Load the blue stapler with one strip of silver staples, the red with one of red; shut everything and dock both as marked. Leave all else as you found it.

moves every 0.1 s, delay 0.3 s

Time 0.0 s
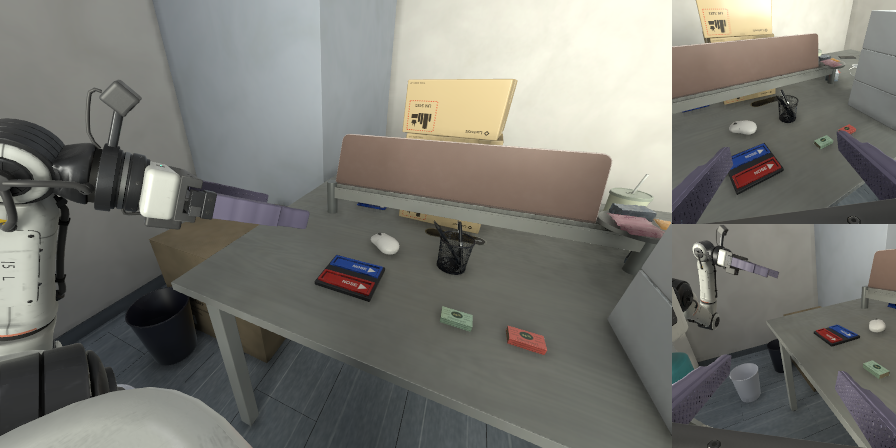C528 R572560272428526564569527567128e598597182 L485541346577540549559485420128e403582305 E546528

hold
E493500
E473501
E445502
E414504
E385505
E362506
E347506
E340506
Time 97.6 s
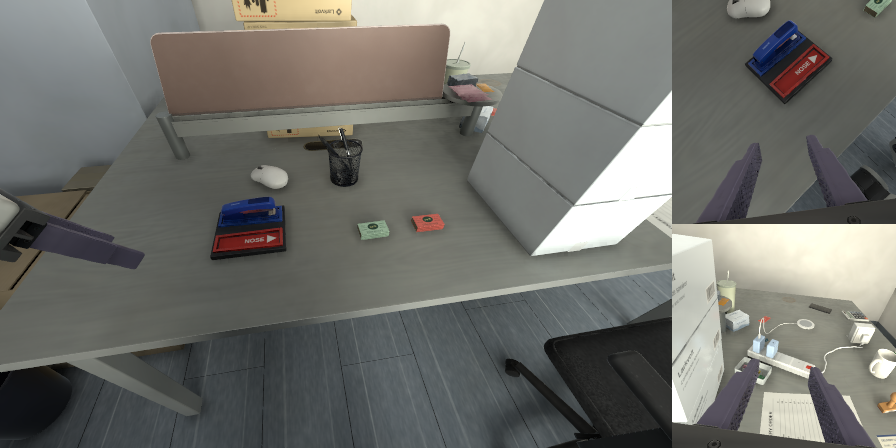C546 R693527343497543590600500504060e642531241 L429573312519590538589500455056e367533234 E497546

R500500500
hold
hold
R500497500 L500496500
R500491500e500491498 L500490500e500490501
R500484500e500483497 L500484500e500481501
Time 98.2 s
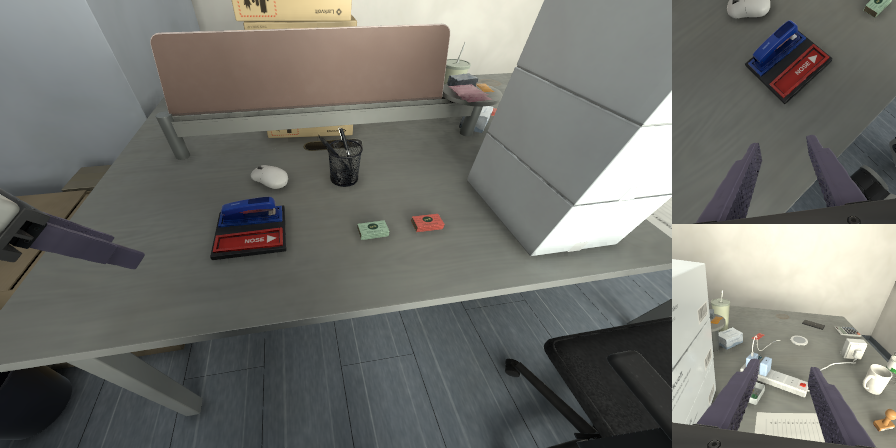C546 R695521346498534594600500502060e642529242 L429573312519590538589500455056e367533234 E497546

R500478500e500478498 L500480500e500476500
R500475500500500500500e500476500 L500475500e500476501
R500470500e499473502 L500470500e500475503
R500472500e499474502 L500472500e500476502
R500477500e500477500 L500477500e500477501
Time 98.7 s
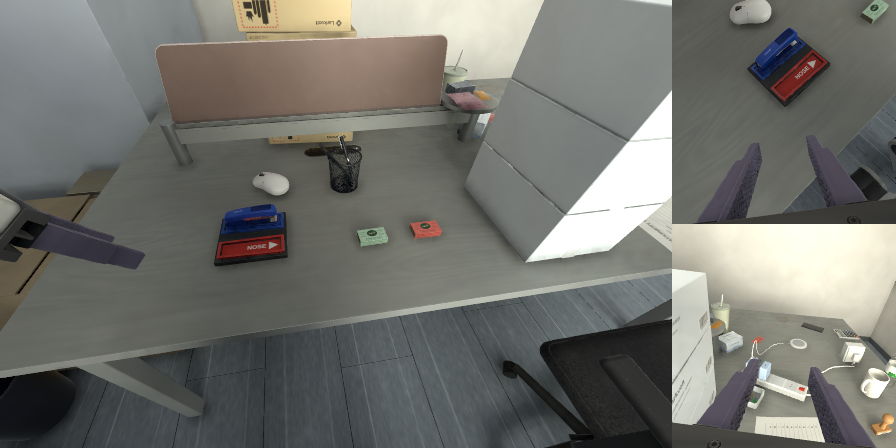C546 R695521347498534594600500502060e642530242 L429573312519591538589500455056e367533234 E497546

R501479500e500479500 L500479500e500477500
R501479500e500479499 L500479500e500477500
R500479500e500478499 L500478500e500477500
R500477500e500478499 L500477500e500477500
R500477500e500478500 L500477500e500477500
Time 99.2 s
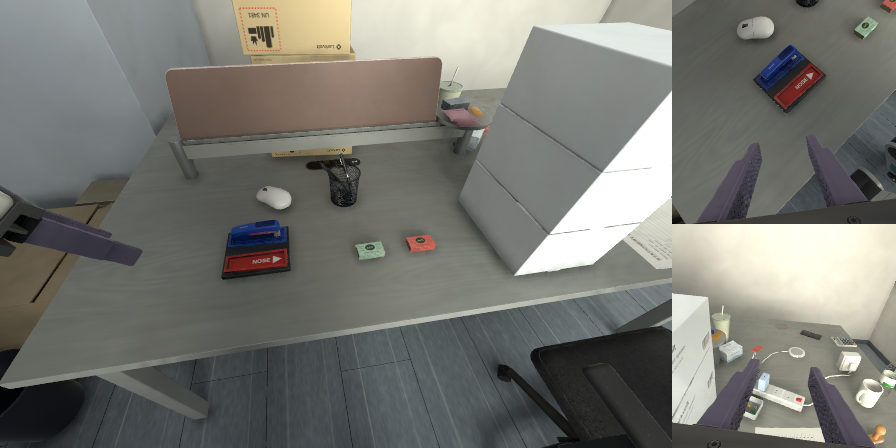C546 R695519346498534594600500502060e641529243 L429571312519590538589500455056e367533234 E497546

R500478500e500478500 L500478500e500478500
R500480500e500479498 L500480500e500478500
R500485500e501482496 L500485500e500479498
R500491500e500490497 L500492500e501488498
Le500497499
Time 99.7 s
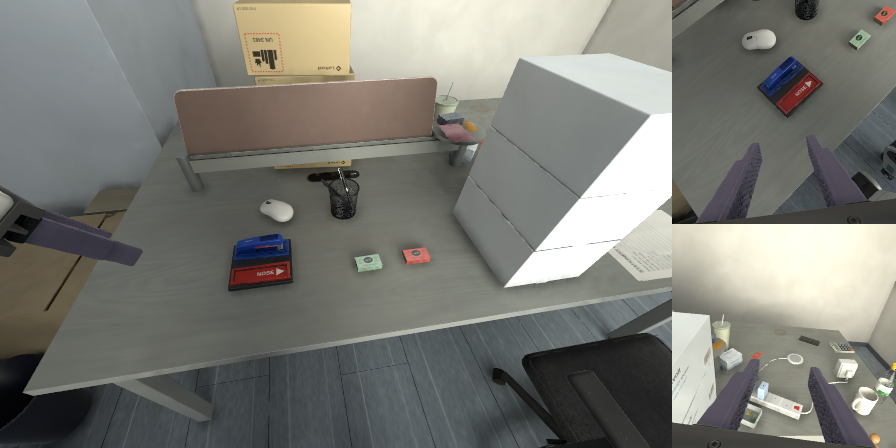C546 R695520347498534594600500502060e641529243 L429571312519590538589500455056e367533234 E497546

L500500500
hold
hold
hold
R493504496498500499500 L503502502
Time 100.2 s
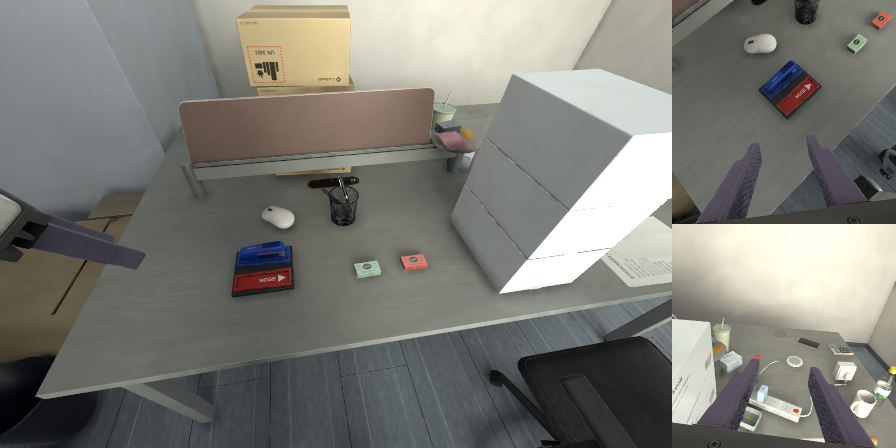C546 R695521346498534594600500502060e642529242 L429573312519590538589500455056e367533234 E497546

R485510491495500498500 L507506504499499500500
R474518484492499497500 L512513507499498500500
R462524478488498496500 L517518511499496501500
R455529474486497496500 L523523514499495501500
R453531473485497496500e498523479 L527527516499495500500
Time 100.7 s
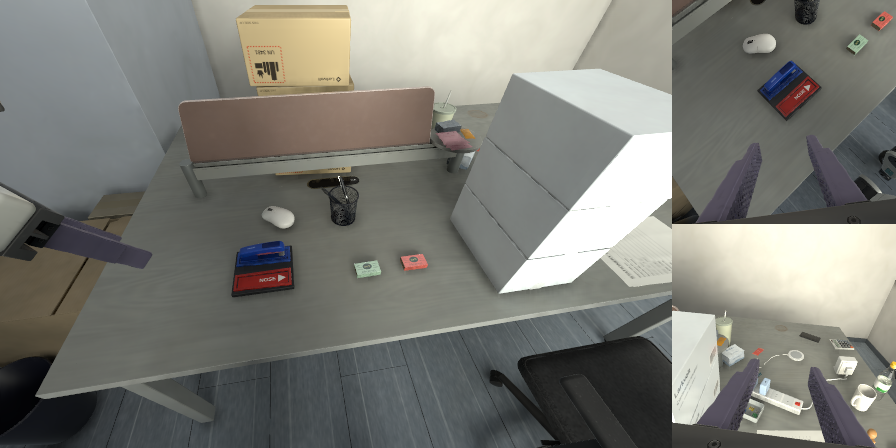C546 R691524344499539592600498502060e642533239 L431575314519591538590500456056e368533236 E497546

R453532472485497496500e497521482 L528529517499494500500e512504538
R452531472484496496500e497514485 L528528517499494500500e515504539
R452532472484496496500e497510486 L529527517499494500500
R451532473484496496500e497508488 L529529517499494500500
R450531476485496497500e498504492 L528529517500495501500
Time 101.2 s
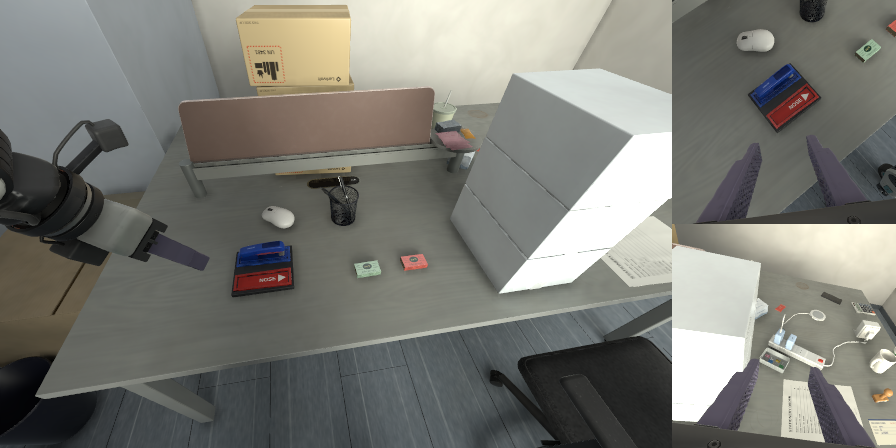C546 R669538331500559581599491506060e642546225 L443588321515592537593500464056e372535253 E497546

R448530479485495498500e499501495 L527527516500495501500
R446529482485496499500e501497499 L524524514500495500500
R444528485486496499500e502493504 L520520512500496500500
R443527489487496500500e503490510 L514514509500497500500
R442525494488497501500e505485515 L509508505
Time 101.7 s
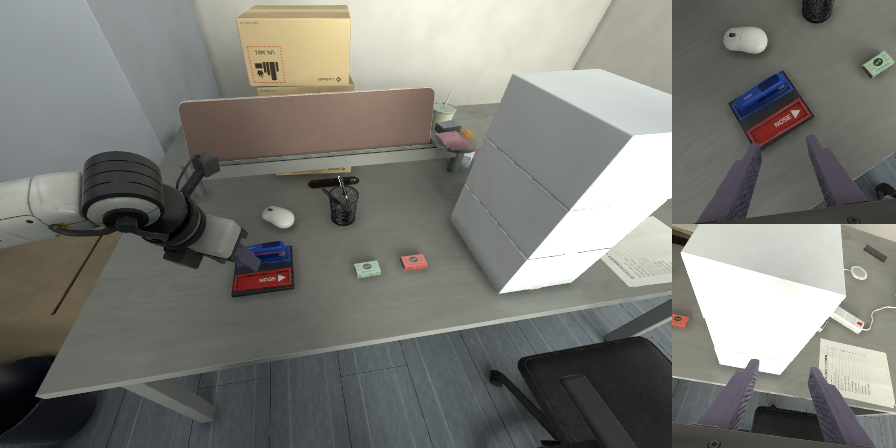C546 R639556317501580560598486516060e640551219 L460604331509593536597500475056e384541274 E497546

R441524498489497501500e506480522 L504504502
R440523501491498501500e504477530
R441522504492498502500
R442522507493498503500
R442524509494498503500
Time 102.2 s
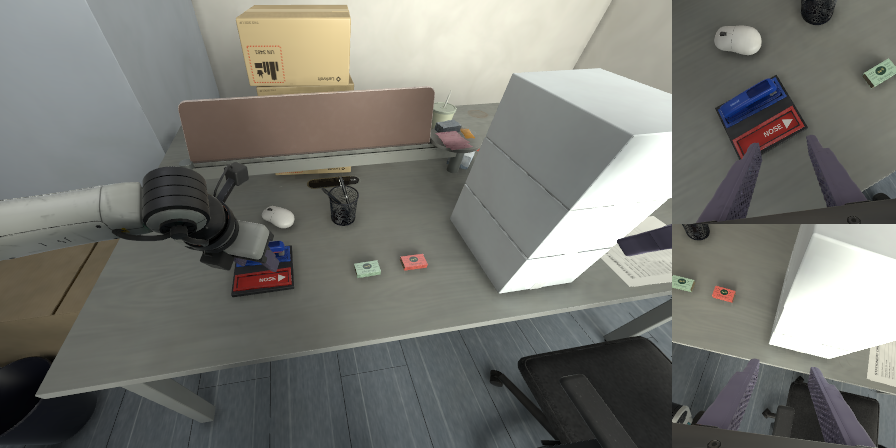C546 R611569313500590543597489523060e642544225 L466610334508593537598500478056e391544281 E497546

R443525512496498502500
R444526515498498502500
R446527518499499503500
R447528520500499503500e476485552
R448529522501499503500e471489551
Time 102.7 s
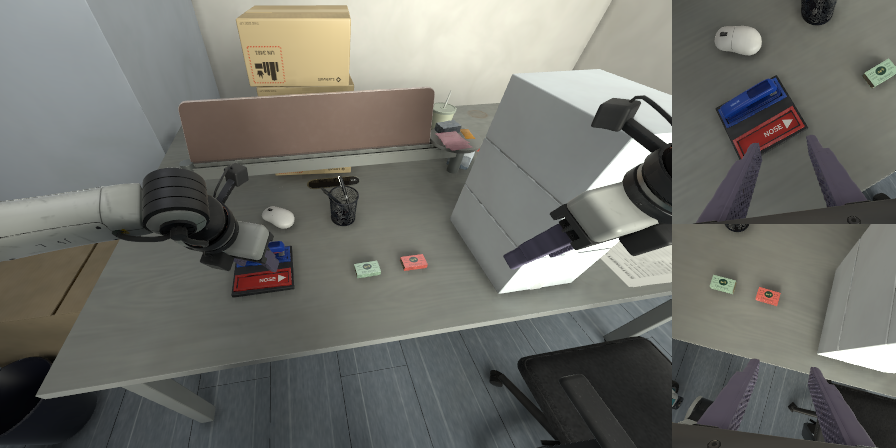C546 R577583318496595531596495527060e640529249 L466610334508593537598500478056e391544281 E497546

R449529524503499503500e467496549
R450530525504498503500e464504546
R452529524504498503500e463508541
R456526523503499502500e463511536
R467519518503499502500e473509524
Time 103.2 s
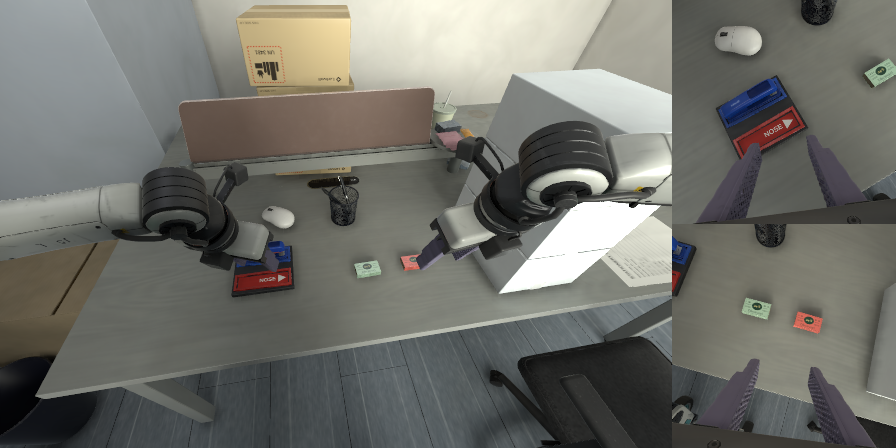C546 R551598327493595531596498529060e625522278 L466610334508593537598500478056e391544281 E497546

R479512512
R491505507
hold
hold
R500500500
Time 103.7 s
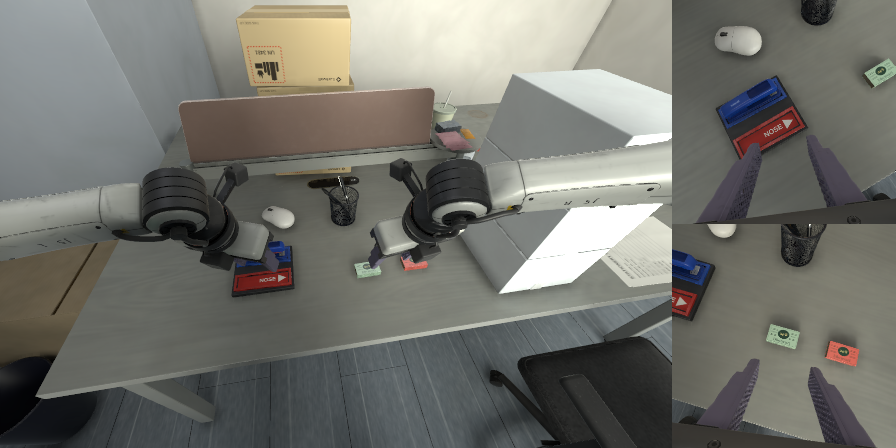C546 R531610337489593535595500531060e609527295 L466610334508593537598500478056e391544281 E497546

E498499
E481487
E452467
E421446
E401432
E401432
